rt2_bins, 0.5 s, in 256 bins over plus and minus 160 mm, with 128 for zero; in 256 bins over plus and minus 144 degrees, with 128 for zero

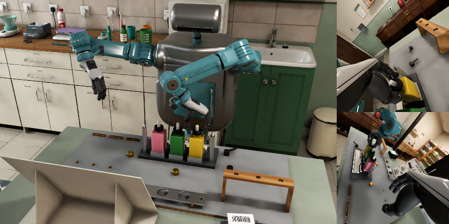R 462 -329 253, -1 1 -100, 72 70 0, 42, tips 15 18 124, 24 75 125, 6 75 126. L 485 75 157, 0 -2 -100, 37 -93 2, 43, tips 15 -18 124, 24 -76 125, 6 -75 125. Base. Camera 1622 247 834, -86 -21 -46, -24 97 0

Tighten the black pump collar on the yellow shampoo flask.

0 128 128 128 128 128 128 143 128 128 128 128 128 128 128 128 128 128 128 128 128 128 124 175 127 121 128 128 133 128 128 133 128 128 128 128
